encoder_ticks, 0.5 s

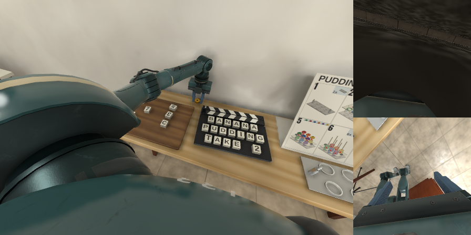R joints 89 78 -67 132 -75 106 -124, 307 -300 246, 0 1 -100, 0 -100 -1, 110. L joints 62 36 -54 48 60 -89 31, 583 387 16, -1 2 -100, 42 -91 -2, 33. Torso joints 433. Base. Head 45 47. Camera 86 56 510, 48 48 -73, 70 -71 0
3057,2938,1291,3553,1198,3255,640,110,2749,2455,1434,2599,2732,1040,2397,33,433,0,0,2048,2558,2586

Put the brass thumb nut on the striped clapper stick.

3057,2939,1291,3554,1198,3254,640,110,2758,2464,1438,2621,2734,1019,2406,22,433,0,0,2048,2558,2586
